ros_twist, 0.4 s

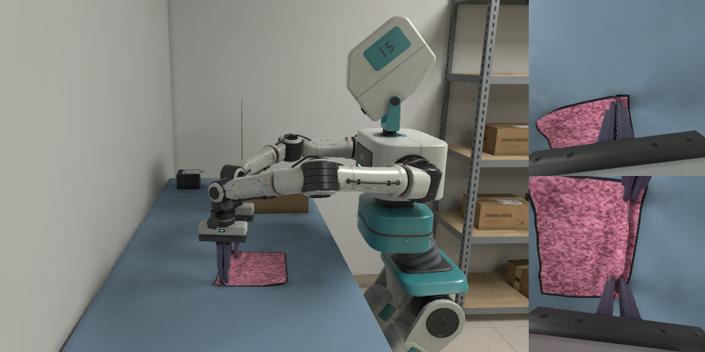R 552 19 14, 0 0 -100, 99 -11 0, 10. L 570 192 14, 0 0 -100, 99 -11 0, 2. Base. Camera 487 1413 611, -2 -97 -24, -100 2 0

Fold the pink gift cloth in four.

right_twist: {linear: {x: 0.002, y: -0.001, z: 0.001}, angular: {x: 0.00, y: 0.00, z: 0.00}}
right_gripper: {position: 0.022}
left_twist: {linear: {x: 0.002, y: -0.001, z: 0.001}, angular: {x: 0.00, y: 0.00, z: 0.00}}
left_gripper: {position: 0.022}
cmd_vel: {linear: {x: 0.000, y: 0.000}, angular: {z: 0.000}}
